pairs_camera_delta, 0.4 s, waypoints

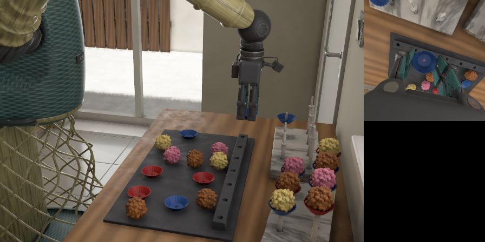R 181 -31 1229, -1 91 41, -23 40 -89, 53. Base. Camera 627, 0 -92 -40

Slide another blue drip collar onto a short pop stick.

position x=+117 y=+11 z=-35 rotation rx=-0.2 ry=+0.2 rz=-0.5 grip=-4
